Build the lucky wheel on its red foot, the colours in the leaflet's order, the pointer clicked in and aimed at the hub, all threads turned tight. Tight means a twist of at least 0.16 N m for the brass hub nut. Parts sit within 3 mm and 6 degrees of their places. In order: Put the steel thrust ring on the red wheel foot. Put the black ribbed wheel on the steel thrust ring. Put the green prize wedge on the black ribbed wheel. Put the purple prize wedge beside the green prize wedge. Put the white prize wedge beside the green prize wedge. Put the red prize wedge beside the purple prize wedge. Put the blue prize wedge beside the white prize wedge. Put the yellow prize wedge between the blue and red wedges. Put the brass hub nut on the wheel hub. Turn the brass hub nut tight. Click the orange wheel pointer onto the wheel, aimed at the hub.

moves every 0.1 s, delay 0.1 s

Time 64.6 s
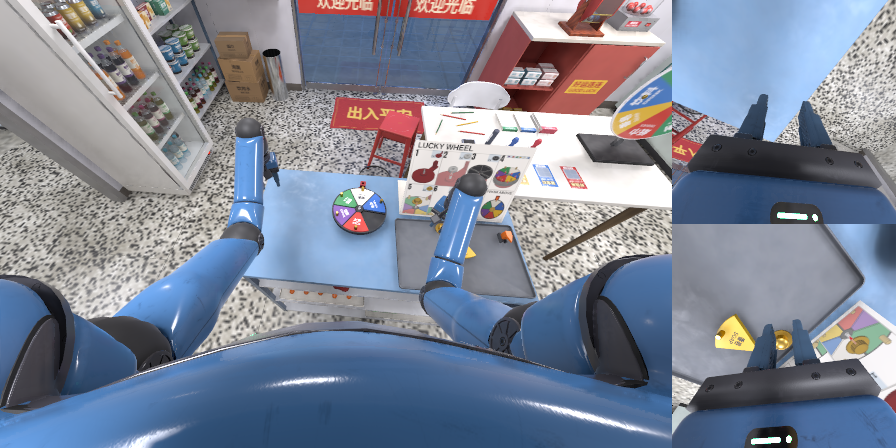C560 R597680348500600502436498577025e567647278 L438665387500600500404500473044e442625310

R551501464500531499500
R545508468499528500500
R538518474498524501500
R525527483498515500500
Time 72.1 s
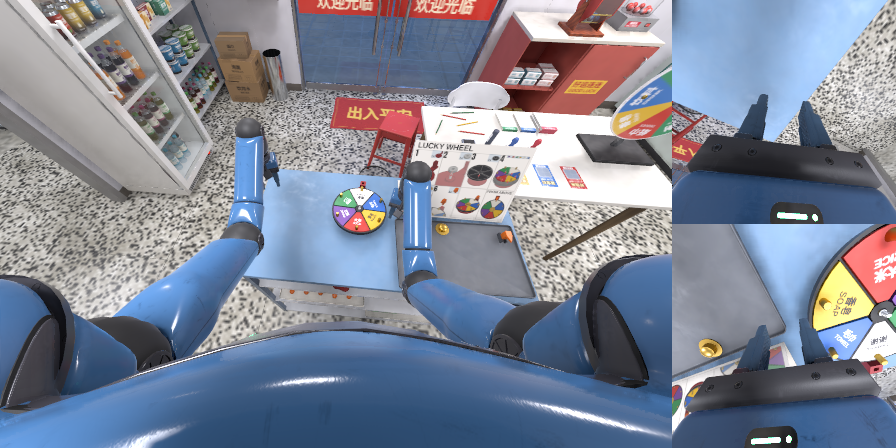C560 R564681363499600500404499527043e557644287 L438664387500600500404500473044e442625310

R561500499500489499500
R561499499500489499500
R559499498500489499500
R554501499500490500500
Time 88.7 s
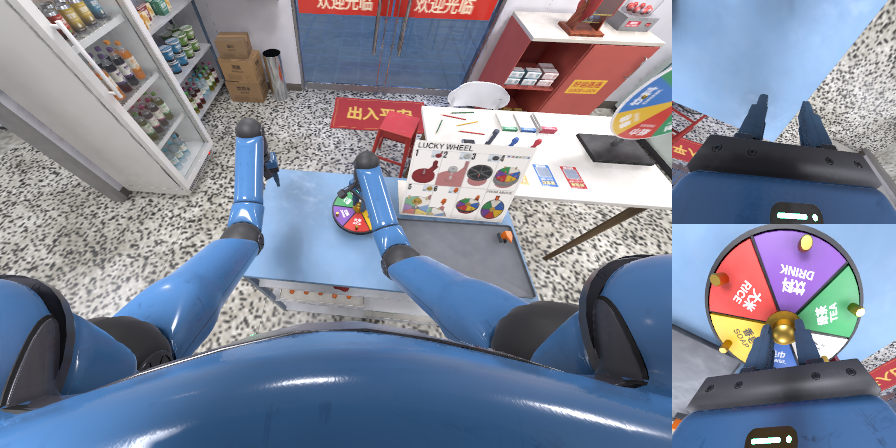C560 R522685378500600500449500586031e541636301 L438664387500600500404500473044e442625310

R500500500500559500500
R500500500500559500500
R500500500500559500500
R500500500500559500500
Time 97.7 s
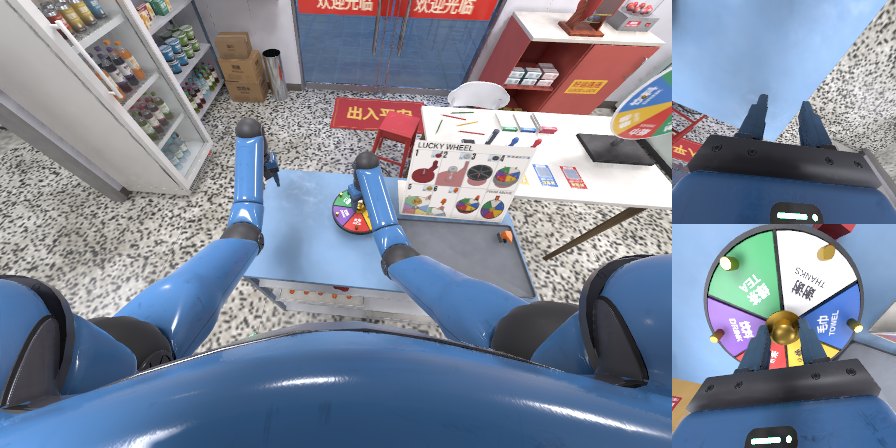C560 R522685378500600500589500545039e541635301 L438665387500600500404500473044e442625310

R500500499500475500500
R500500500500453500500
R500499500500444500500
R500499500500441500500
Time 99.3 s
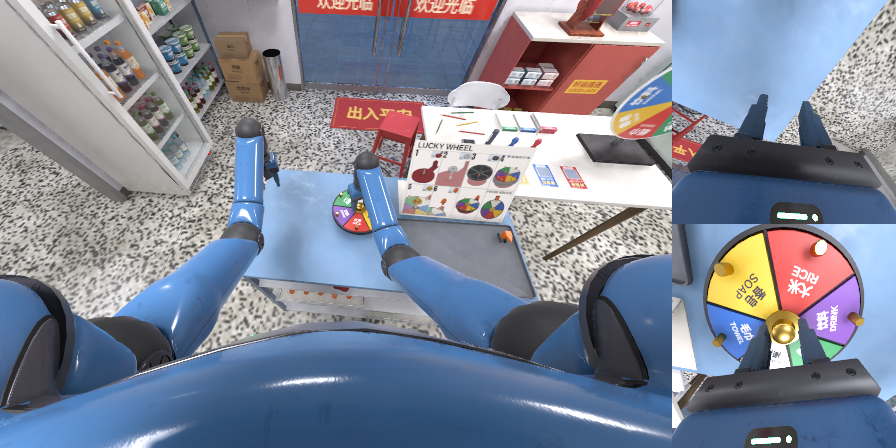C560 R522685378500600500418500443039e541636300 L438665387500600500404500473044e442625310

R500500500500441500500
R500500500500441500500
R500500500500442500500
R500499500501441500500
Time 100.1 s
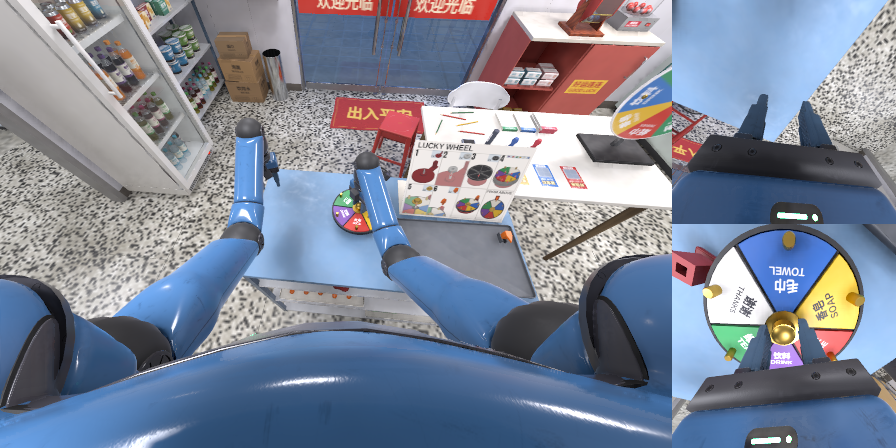C560 R522685378500600500574500432039e541636301 L438664387500600500404500473044e442625310

R500499500500442500500
R500500500500445500500
R500500500500466500500
R500500499500488500500
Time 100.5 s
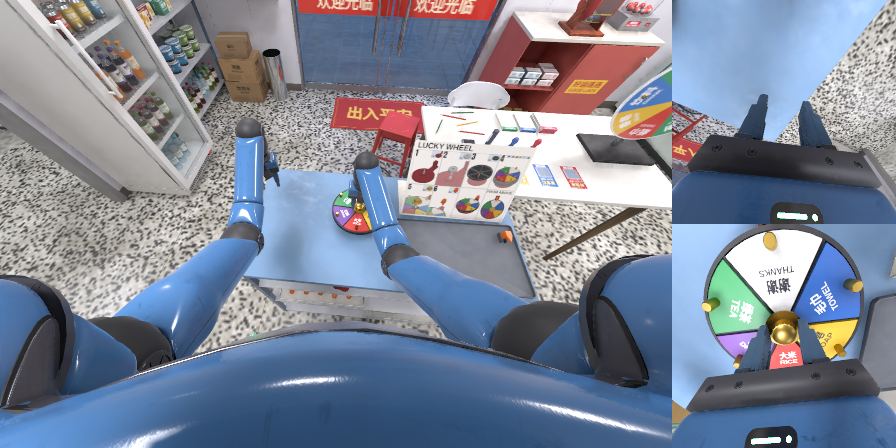C560 R522685378500600500600500499039e541635301 L438665387500600500404500473044e442625310

hold
hold
R500499500500500500461
hold
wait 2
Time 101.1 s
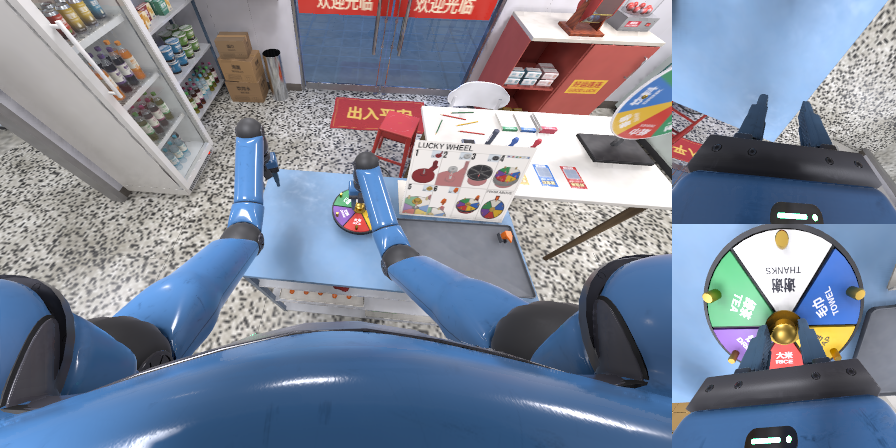C560 R522685378500600500600500501034e541636301 L438665387500600500404500473044e442625310

hold
hold
R500500500500504501500
R500500500500525501500
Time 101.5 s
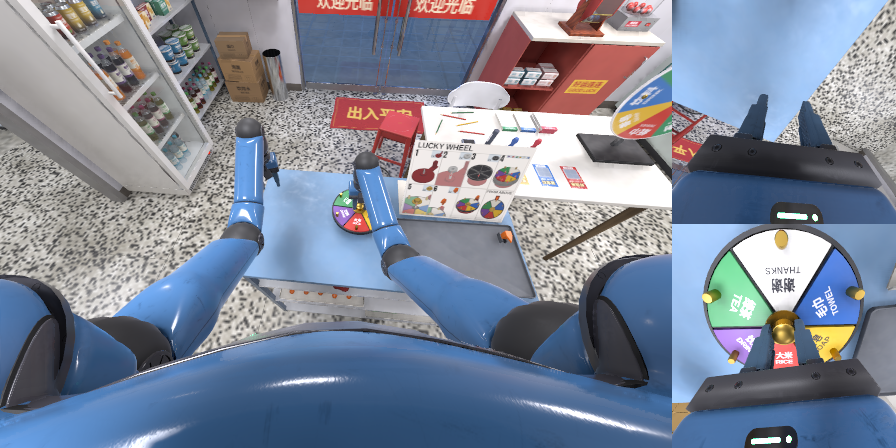C560 R522685378500600500600500499031e541636301 L438664387500600500404500473044e442625310

R500500500500547500500
R500500500500557500500
R500500500500559500500
R500500500500559500500
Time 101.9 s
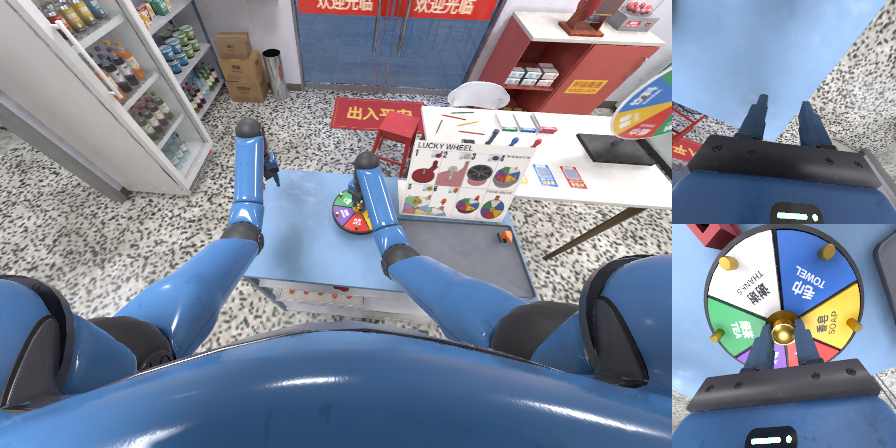C560 R522685378500600500569500428031e541636301 L438664387500600500404500473044e442625310

R500500500500559500500
R500500500500559500500
R500500500500559500500
R500500500500559500500
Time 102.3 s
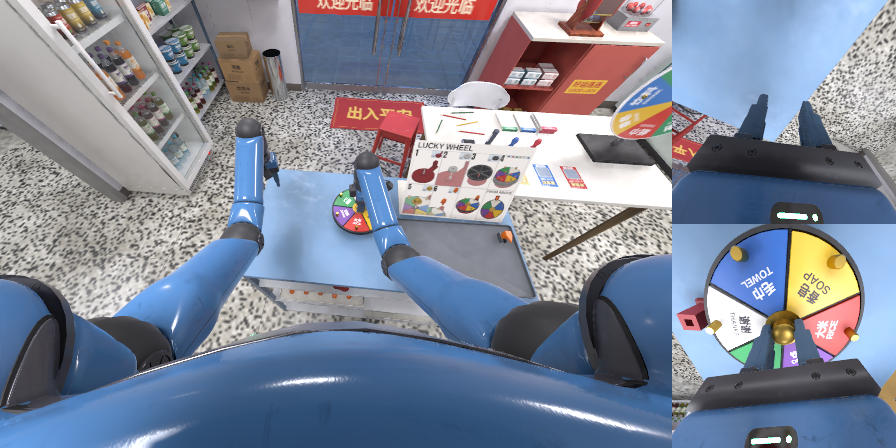C560 R522685378500600500486500401031e541636301 L438664387500600500404500473044e442625310

R500500500500559500500
R500500500500559500500
R500500500500559500500
R500500500500559500500
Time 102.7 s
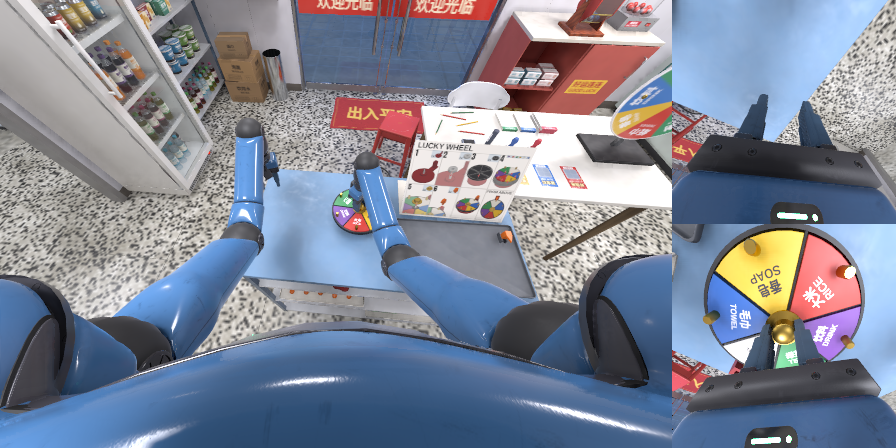C560 R522685378500600500414500449031e541636301 L438664387500600500404500473044e442625310

R500500500500559500500
R500500500500559500500
R500500500500559500500
R500500500500559500500
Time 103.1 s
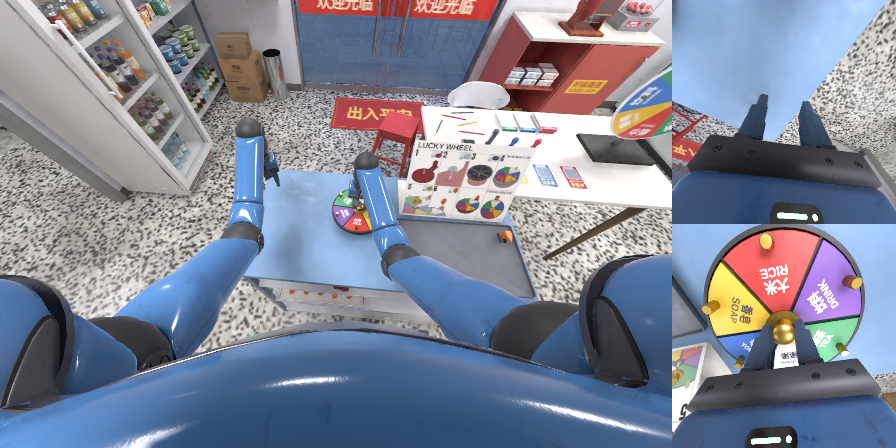C560 R522686378500600500406500535031e541636301 L438664387500600500404500473044e442625310

R500500500500559500500
R500500500500558500500
R500500500500558500500
R500500500500559500500
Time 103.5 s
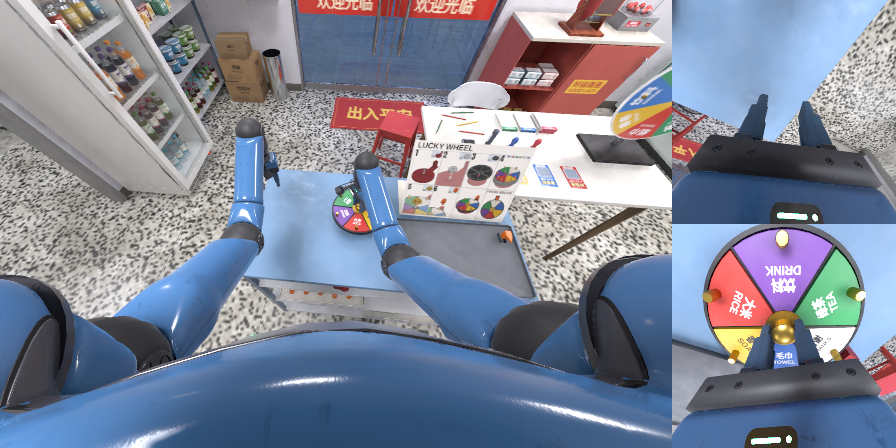C560 R522686378500600500469500595031e541636301 L438664387500600500404500473044e442625310

R500500500500559500500
R500500500500559500500
R500500500500559500500
R500500500500559500500
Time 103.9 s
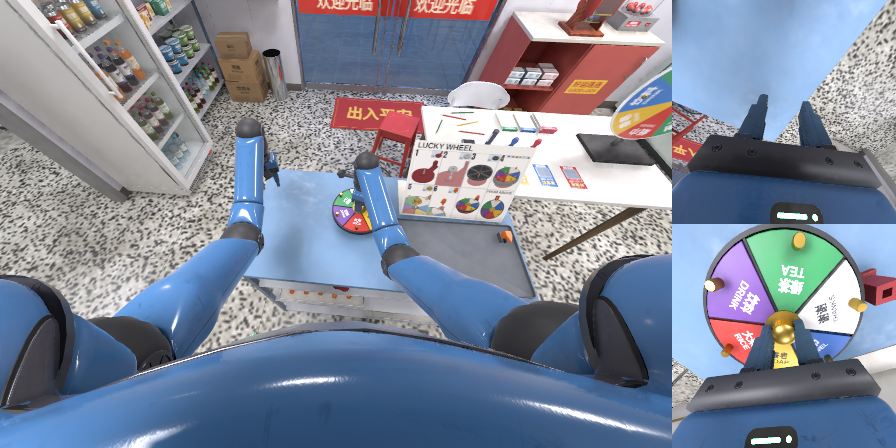C560 R522686378500600500555500584031e541636301 L438664387500600500404500473044e442625310

R500500500500555500500
R500500500500534500500
R500500500500512500500
hold
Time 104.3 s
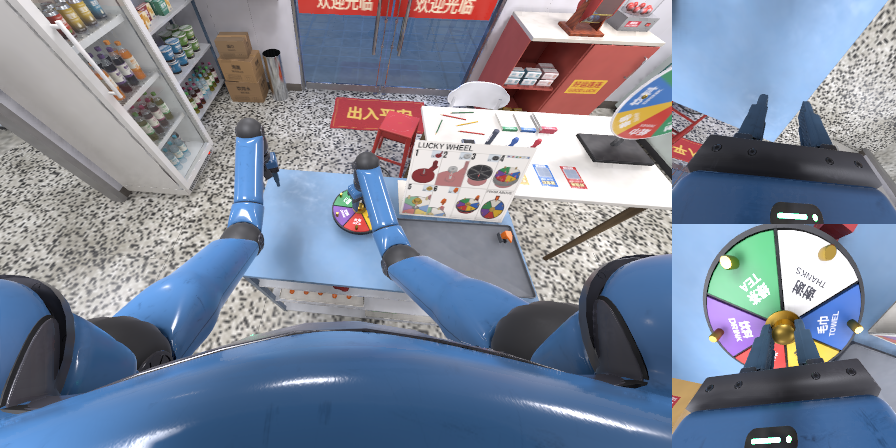C560 R522686378500600500590500545031e541636301 L438664387500600500404500473044e442625310

hold
R500500500500500500510
R500500500500500500509
hold
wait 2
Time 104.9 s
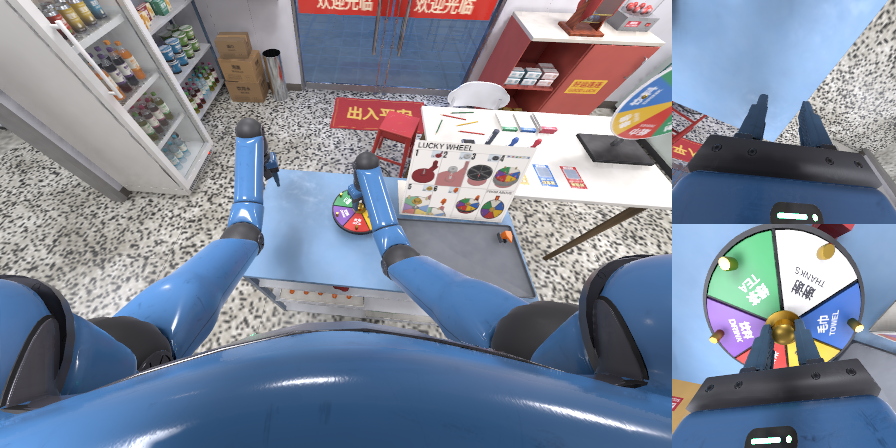C560 R522686378500600500590500544041e541636301 L438664387500600500404500473044e442625310

hold
R500499499500496500500
R500499499500475500500
R500500500500453500500
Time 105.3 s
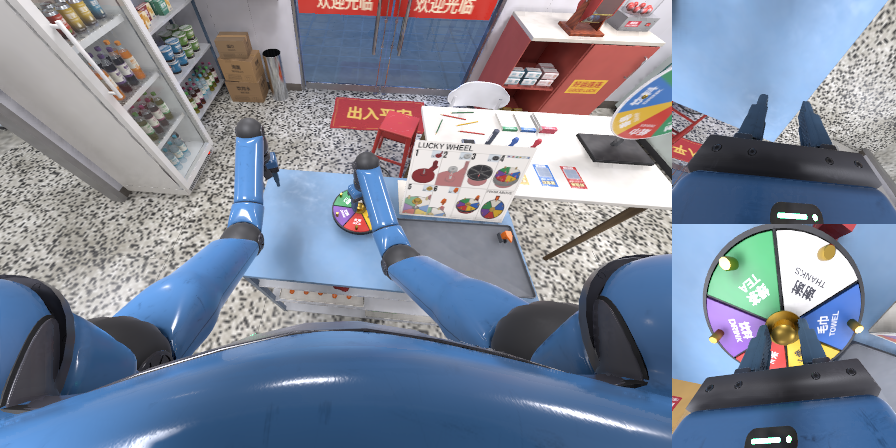C560 R522686378500600500586500551039e541636301 L438665387500600500404500473044e442625310

R500500500500443500500
R500500500500442500500
R500500500500442500500
R500500500500441500500
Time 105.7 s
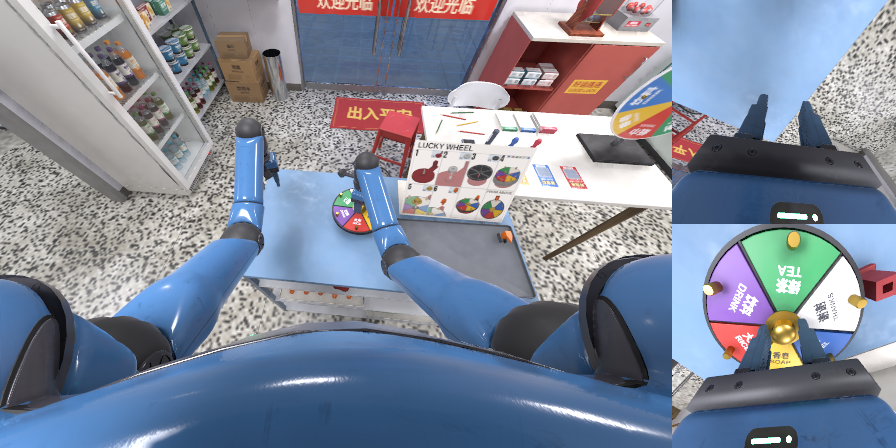C560 R522686378500600500519500598040e541636301 L438665387500600500404500473044e442625310

R500499499500441500500
R500499499500441500500
R500500500500441500500
R500500500500441500500
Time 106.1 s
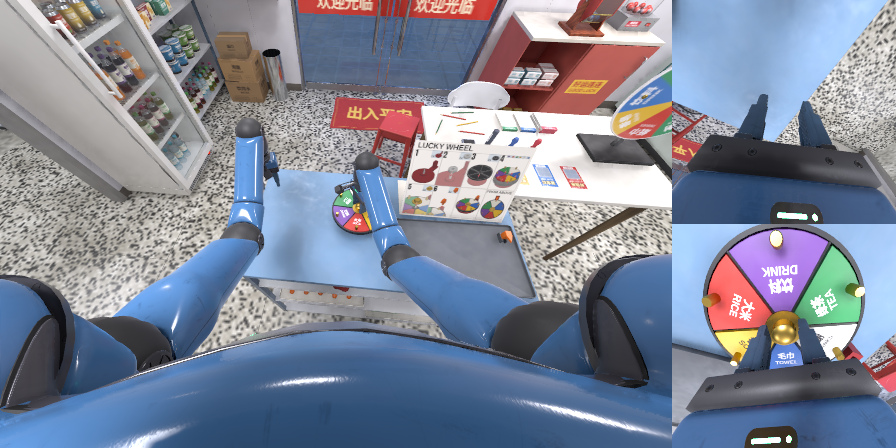C560 R522686378500600500435500576040e541636301 L438664387500600500404500473044e442625310

R500499500500442500500
R500499500500446500500
R500500500500466500500
R500500500500488500500
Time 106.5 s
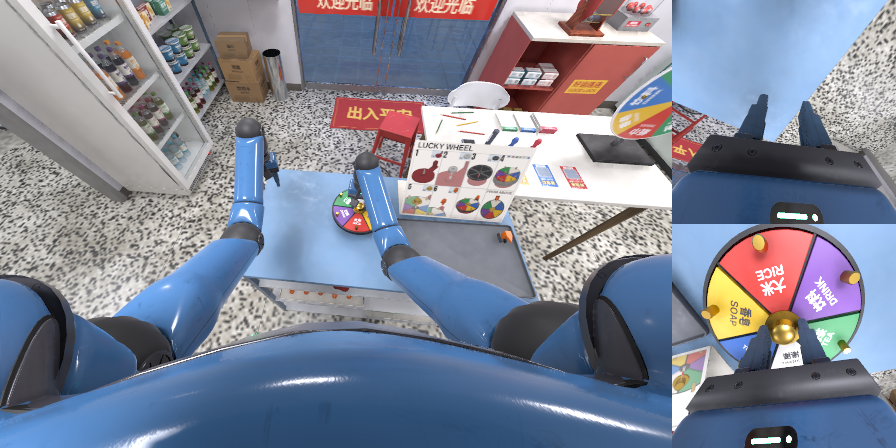C560 R522686378500600500400500504039e541636301 L438665387500600500404500473044e442625310

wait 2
R500500499500501500461
hold
R500499500500500500500
R500499500
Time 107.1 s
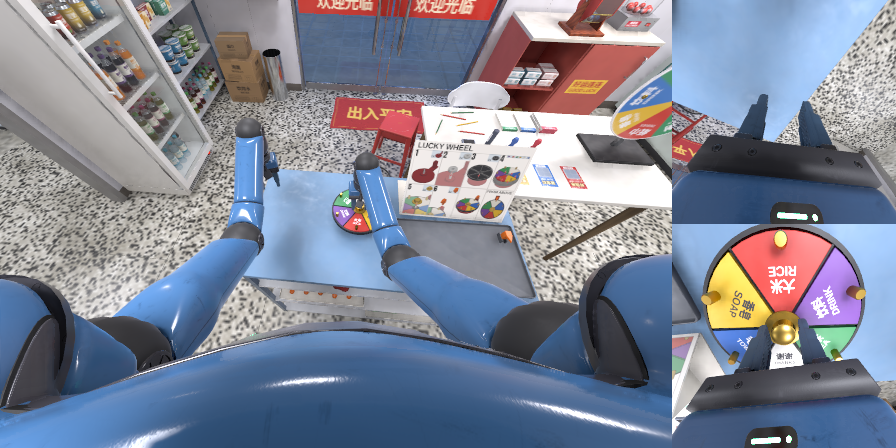C560 R522686378500600500400500500039e541636301 L438665387500600500404500473044e442625310

hold
hold
R500500499500504500500
R500500499500524500500
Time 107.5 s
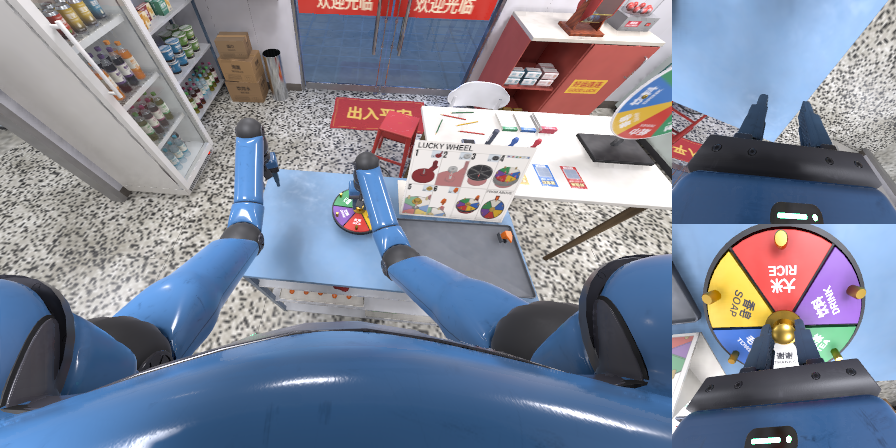C560 R522686378500600500400500501031e541636300 L438665387500600500404500473044e442625310

R500500499500545500500
R500500499500554500500
R500500499500555500500
R500500500500556500500
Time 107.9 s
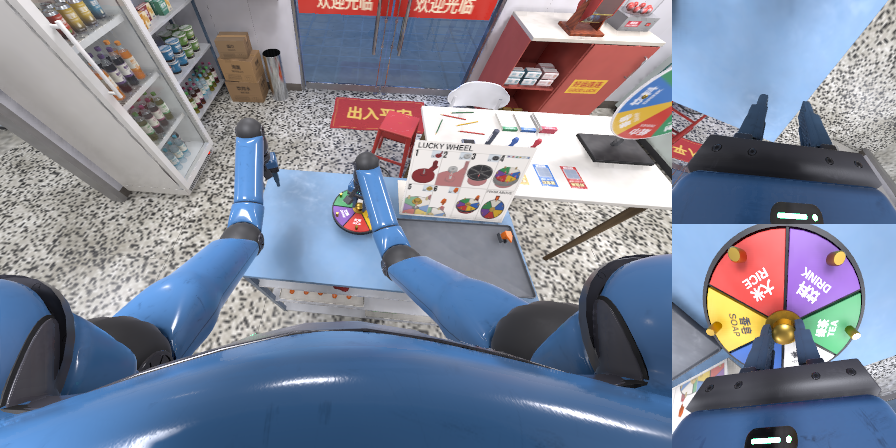C560 R522686378500600500422500562031e541636300 L438665387500600500404500473044e442625310

R500500500500554500500
R500500500500543500500
R500500500500531500500
R500500500500526500500
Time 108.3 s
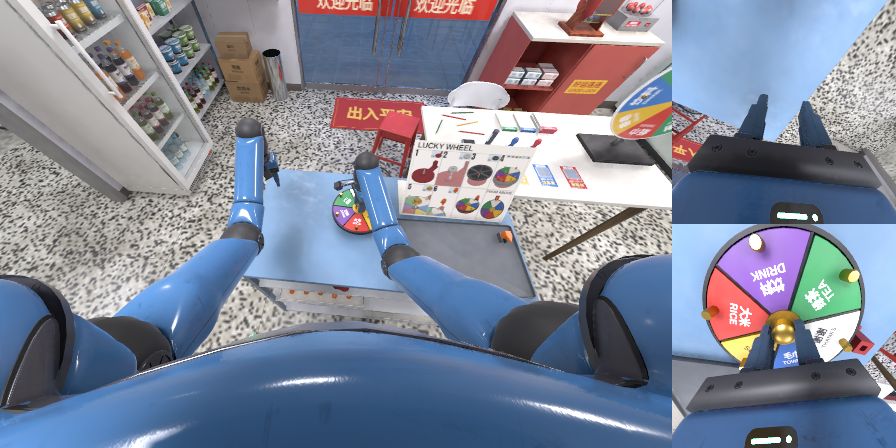C560 R522686378500600500482500598031e541636301 L438664387500600500404500473044e442625310

R499500500500524500500
R500500500500518500500
R500500500500512500500
R500500500500510500500
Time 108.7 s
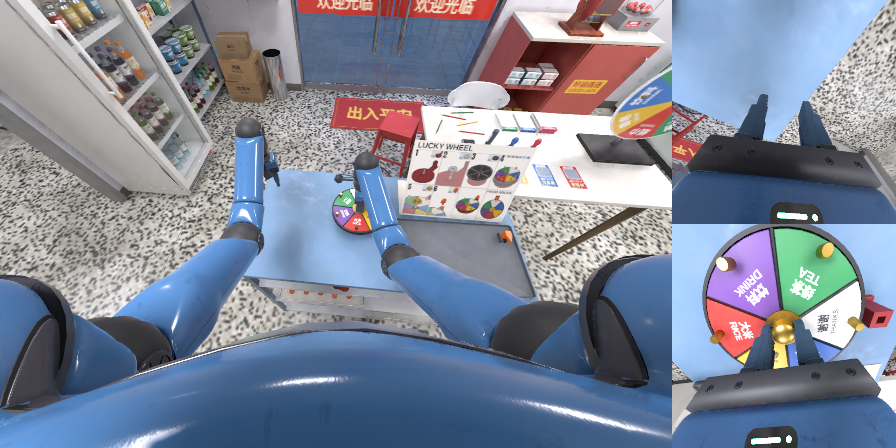C560 R522686378500600500512500599031e541636301 L438664387500600500404500473044e442625310

R500500500500509500500
R500500500500496500500
hold
hold
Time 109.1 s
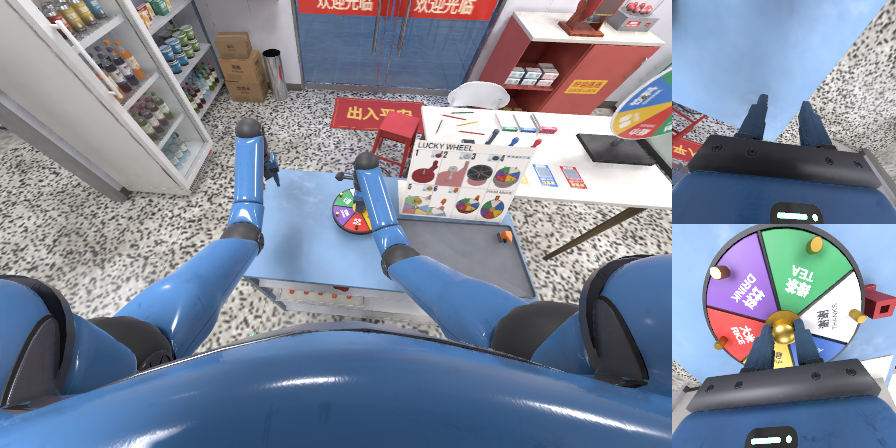C560 R522686378500600500515500599030e541636301 L438664387500600500404500473044e442625310

hold
hold
R500500500500508500500
R500500500500516500500
R500500500500520500500
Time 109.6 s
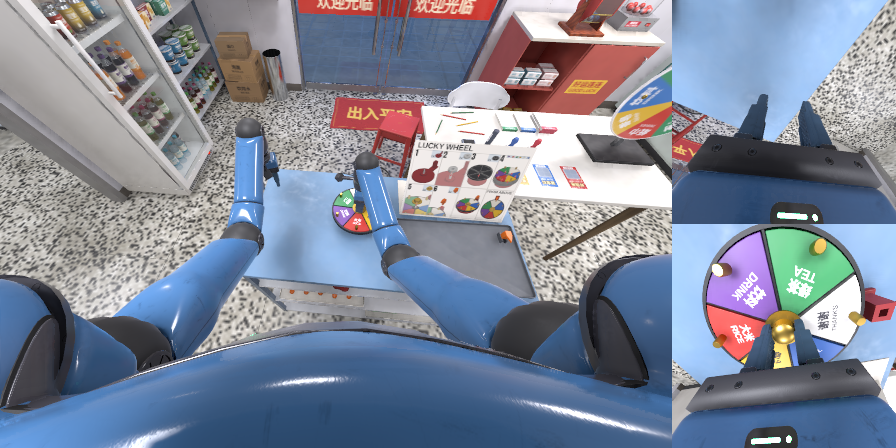C560 R522686378500600500522500598030e541636301 L438664387500600500404500473044e442625310

R500500500500521500500
R500500500500522500500
R500500500500521500500
R500500500500513500500
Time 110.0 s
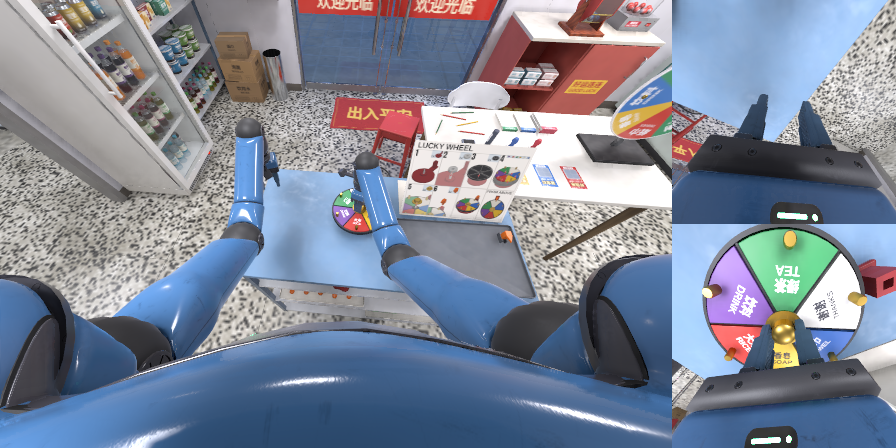C560 R522686378500600500550500587032e541635301 L438664387500600500404500473044e442625310

R500500500500505500500
R500500500500502500500
hold
R500500500500501500510
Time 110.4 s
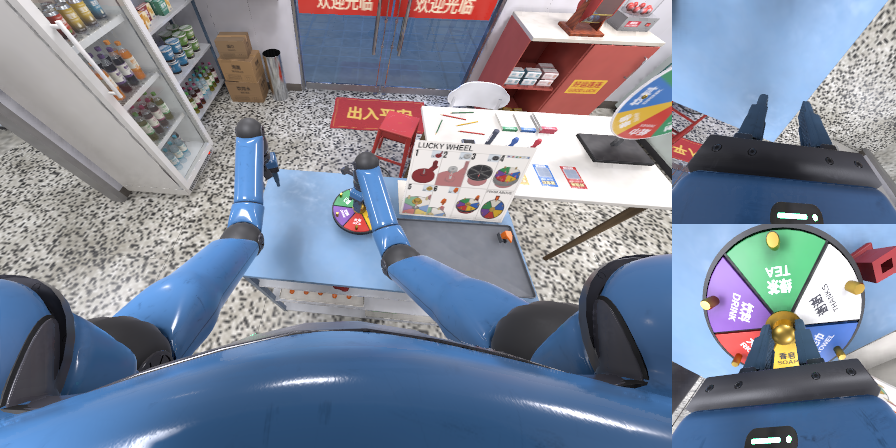C560 R522686378500600500556500583031e541635301 L438664387500600500404500473044e442625310

hold
hold
hold
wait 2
R501497499
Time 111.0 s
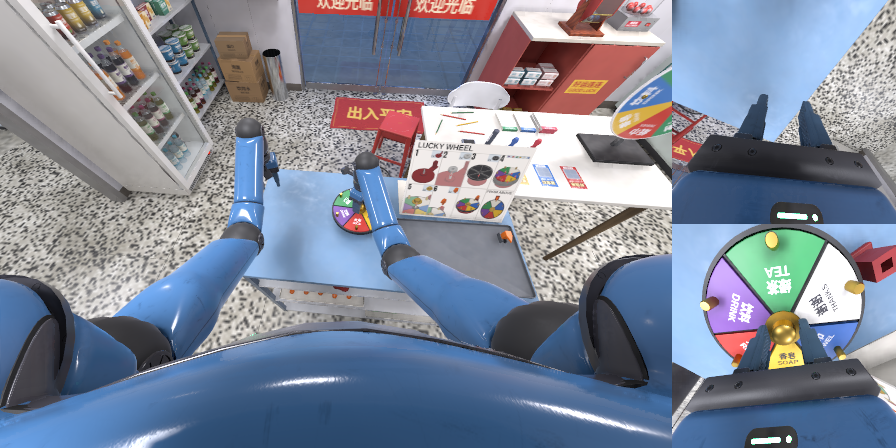C560 R522686378500600500557500582041e541635301 L438665387500600500404500473044e442625310

R504489499500499500500
R510483498501496500500
R527486495501488500500
R545495491500481500500
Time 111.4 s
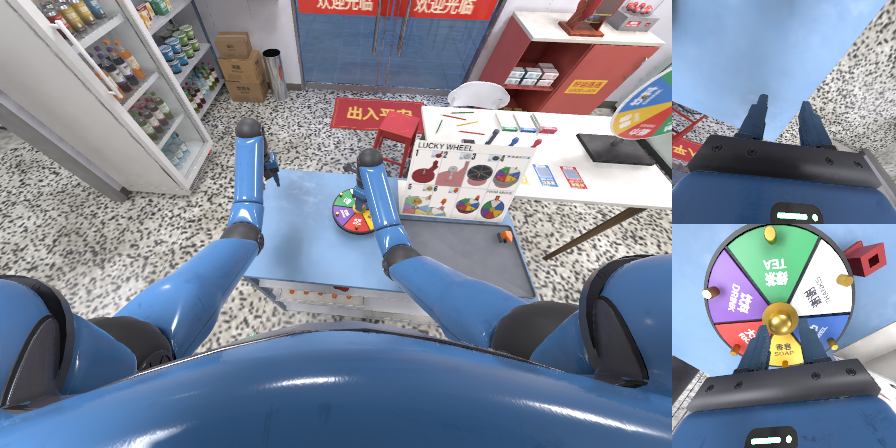C560 R528680377500600501549499587041e544637299 L438665387500600500404500473044e442625310

R555499489499477500500
R558500488499476500500
R559500488500476500500
R558500489500475500500
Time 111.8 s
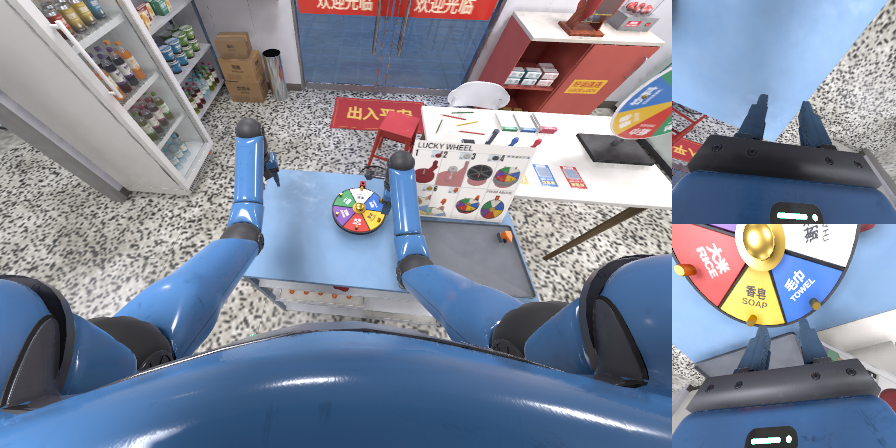C560 R553680372499600500516500599041e553641294 L438664387500600500404500473044e442625310

R558500489500475499500
R558500488500475499500
R558500488499475499500
R558500489500475500500
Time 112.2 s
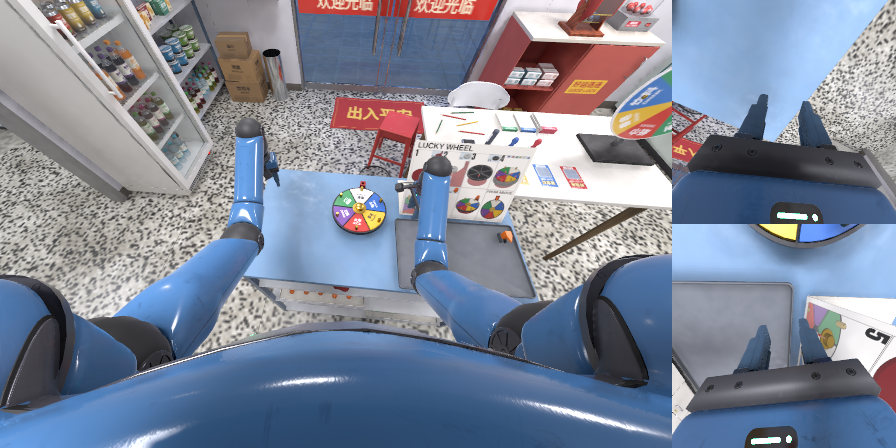C560 R579680368500600500478500597041e563641292 L438665387500600500404500473044e442625310

R558500489500475500500
R558500489500475499500
R558499489500475499500
R558499489500476499500
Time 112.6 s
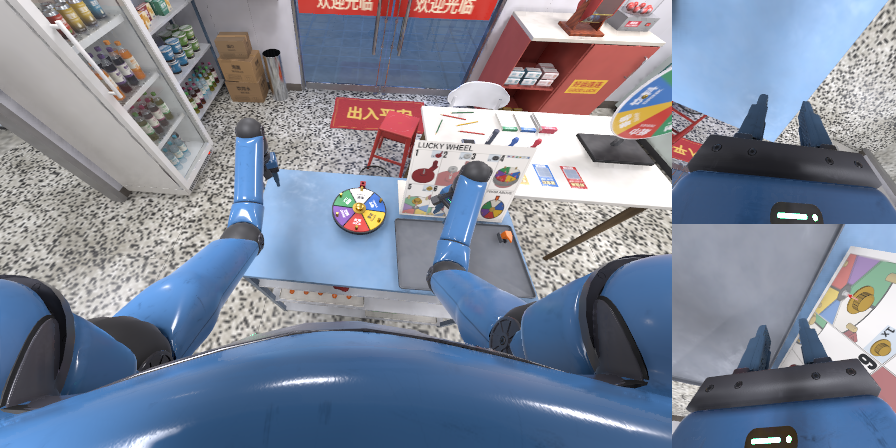C560 R605681363499600500443499582041e573640292 L438664387500600500404500473044e442625310

R558499489500476499500
R558499489500475499500
R558500489500475499500
R558500489500475500500
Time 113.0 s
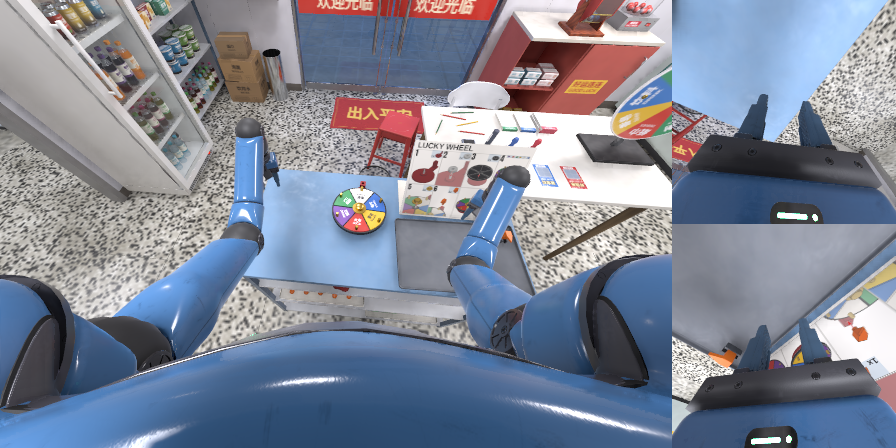C560 R631681358500600500417500555041e585634294 L438664387500600500404500473044e442625310

R557499489500476500500
R555499489500477499500
R549501491500479499500
R542503492500481499500
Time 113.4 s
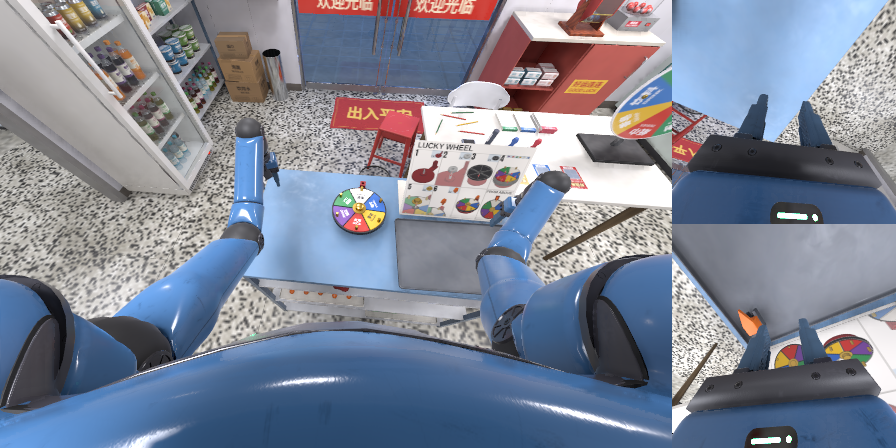C560 R655681354499600500403499524041e599624297 L438664387500600500404500473044e442625310

R530507495500487499500
R518511497500492499500
R508510499
R502506500
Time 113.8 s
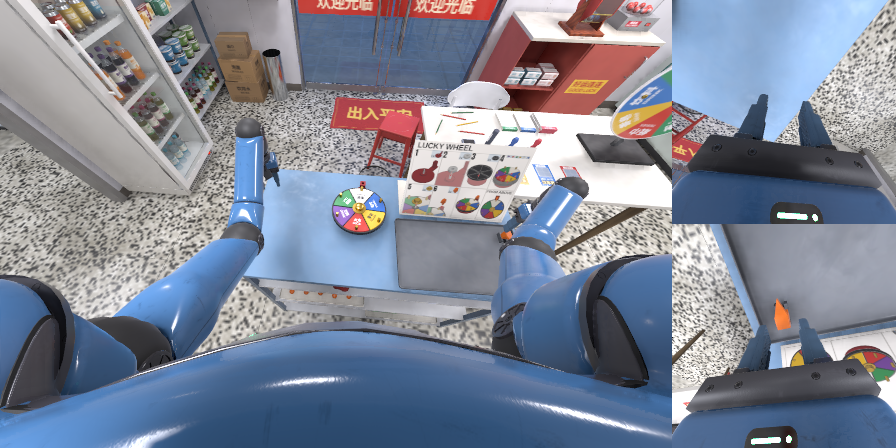C560 R664685352500600499400500510041e606617298 L438664387500600500404500473044e442625310

hold
hold
hold
hold
hold
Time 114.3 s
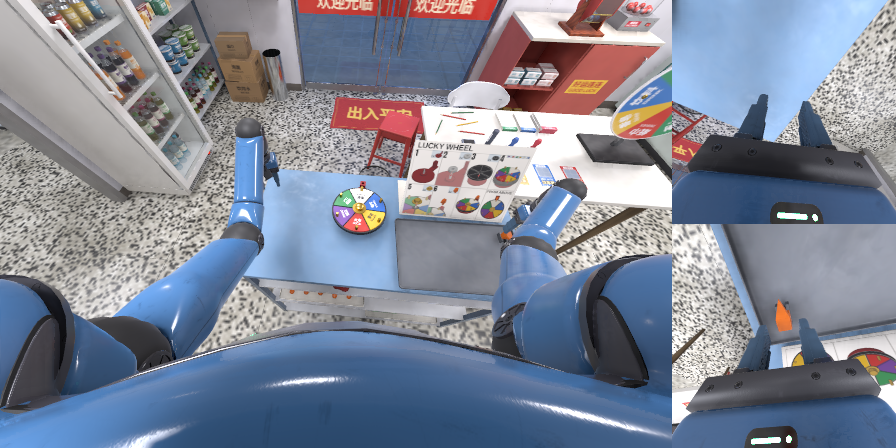C560 R664686352500600499400500510041e606617298 L438664387500600500404500473044e442625310

R499512500501498500500
R499524500501496500500
R500524499500497500500
R500517500
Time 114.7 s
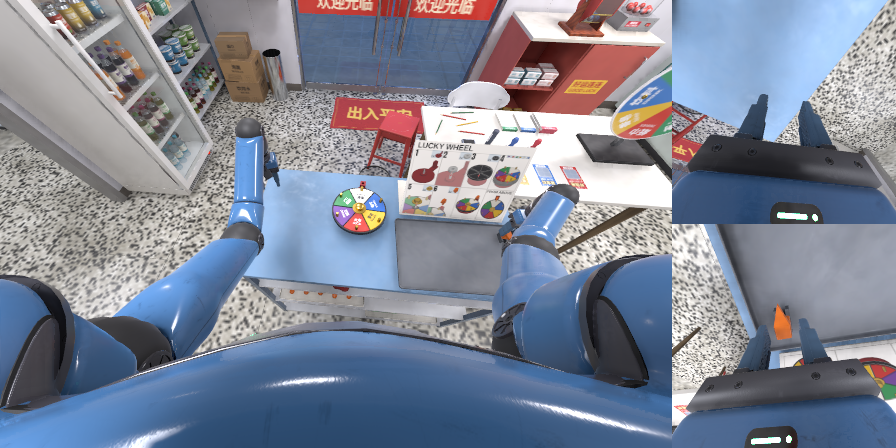C560 R664693352500600500400500506041e607616299 L438664387500600500404500473044e442625310

R500509500
R500503500
hold
hold
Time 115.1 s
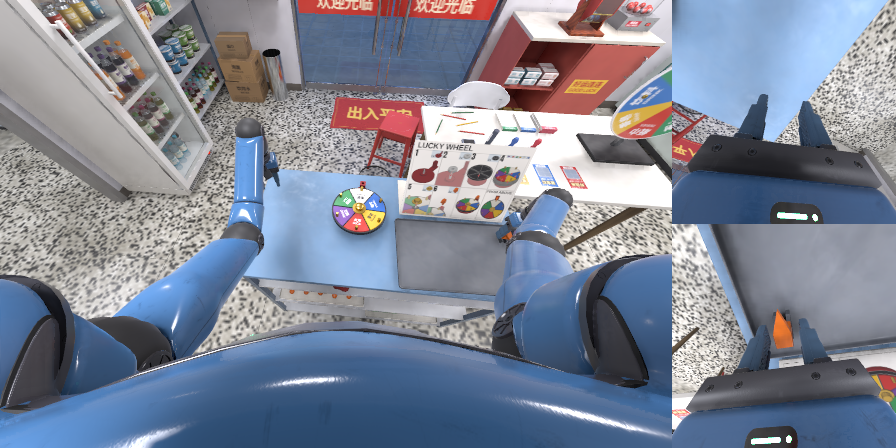C560 R664696352500600500400500506041e608614300 L438664387500600500404500473044e442625310

R500499500500500500460
hold
hold
hold
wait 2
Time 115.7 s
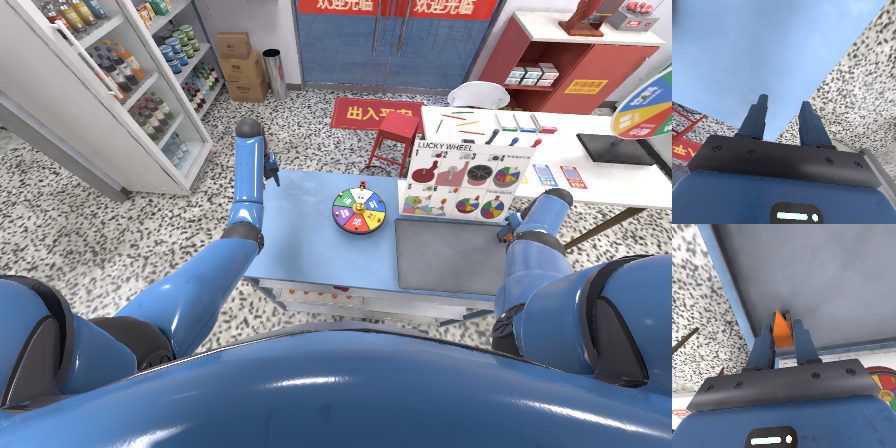C560 R664696352500600500400500506022e608614300 L438664387500600500404500473044e442625310

hold
hold
R500498500
R500488500
R499475500
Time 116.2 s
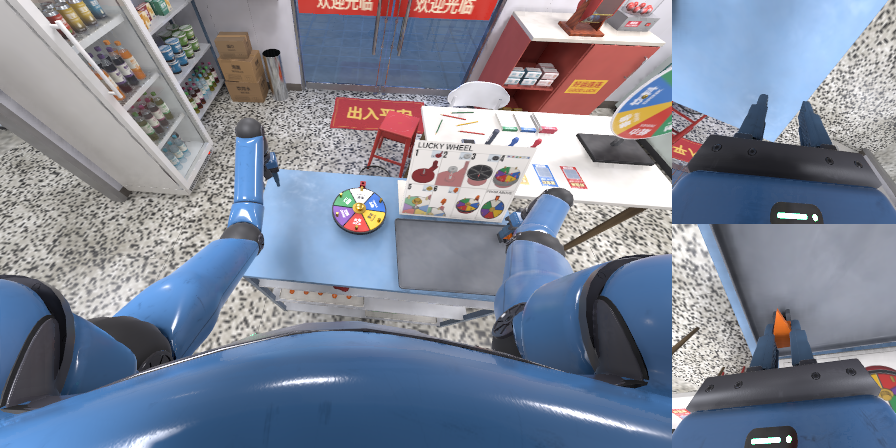C560 R664694352500600500400500506021e607615299 L438665387500600500404500473044e442625310

R494462501
R487455503
R470462509
R454474515500501501500
